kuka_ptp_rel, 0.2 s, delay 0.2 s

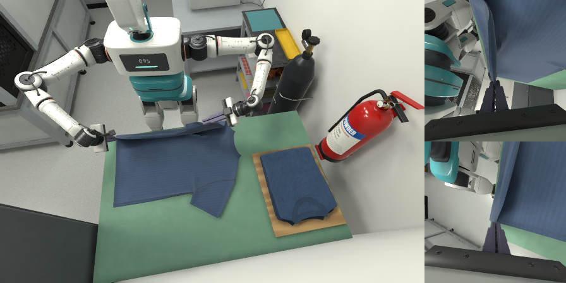R joints 101 41 -119 96 -65 89 -50, 359 -244 877, -47 -7 -88, 87 12 -48, 2. L joints 83 94 -99 111 -32 67 109, 333 261 973, 1 -87 -50, 92 21 -33, 4. Torso joints 358. Base. Camera 898 296 1823, -47 0 -88, 2 100 -2

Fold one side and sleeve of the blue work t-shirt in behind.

R: PTP_REL {A1 -1.88, A2 -2.65, A3 0.01, A4 -5.11, A5 1.40, A6 2.08, A7 -2.23}
R: GRIP(1.8)
L: PTP_REL {A1 -1.28, A2 -4.29, A3 -0.54, A4 -5.25, A5 0.95, A6 0.59, A7 1.47}
L: GRIP(5.0)
